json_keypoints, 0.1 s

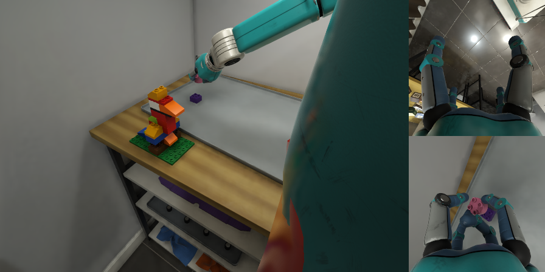R 484 -620 94, 66 -40 -64, -55 33 -77, 0, tips 0 -28 123, 20 0 126, 0 -17 79, -20 0 125. L 99 518 185, 0 0 -100, 0 -100 0, 126, tips 0 73 123, 73 0 123, 0 -73 123, -73 0 123. Base. Head -58 40. Camera 121 -72 376, 41 -65 -64, -85 -53 0
{"right": {"points": [404.3, -572.0, 170.4, 489.0, -623.1, 101.7, 478.1, -616.6, 86.3], "thumb": [0.0, -28.2, 122.7], "index": [20.3, 0.0, 125.8], "middle": [0.0, -17.4, 79.5], "ring": [-20.2, 0.0, 125.5]}, "left": {"points": [99.0, 517.5, 305.3, 98.9, 444.7, 185.2, 98.9, 590.8, 185.5], "thumb": [0.0, 72.7, 123.1], "index": [72.8, 0.0, 123.1], "middle": [0.0, -72.8, 123.1], "ring": [-72.8, 0.0, 123.1]}, "base": [0.0, 0.0, 0.000], "head": [-1.011, 0.697]}

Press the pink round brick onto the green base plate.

{"right": {"points": [355.0, -526.3, 182.9, 441.6, -574.9, 114.7, 430.6, -568.5, 99.2], "thumb": [0.0, -28.6, 122.7], "index": [10.3, 0.0, 122.3], "middle": [0.0, -17.4, 79.2], "ring": [-9.7, 0.0, 121.7]}, "left": {"points": [98.8, 517.6, 305.4, 98.8, 444.7, 185.3, 98.8, 590.8, 185.5]}, "base": [0.2, 0.0, 0.000]}
